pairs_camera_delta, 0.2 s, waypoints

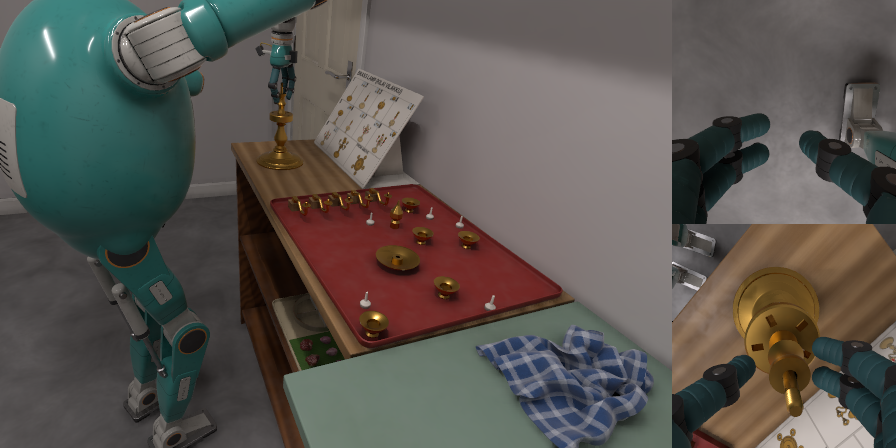R -163 -382 1275, -9 83 55, 36 -48 80, 39, tips 0 -29 146, 12 27 146, -12 27 147. L -674 121 1526, -8 87 48, 70 39 -60, 20, tips 0 19 146, 12 -18 147, -12 -18 147. Base. Camera 1314, 8 -88 -48

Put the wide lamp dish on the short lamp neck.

R: position x=+0 y=+0 z=+0 grip=+3 thumb thumb_x=+0 thumb_y=-2 thumb_z=+0 index index_x=+0 index_y=+3 index_z=+0 middle middle_x=+0 middle_y=+2 middle_z=+0 | L: position x=+0 y=+0 z=+0 grip=+1 thumb thumb_x=+0 thumb_y=+0 thumb_z=+0 index index_x=+0 index_y=+0 index_z=+0 middle middle_x=+0 middle_y=+0 middle_z=+0 | base forward=+0 left=+0 turn_left=+0.0
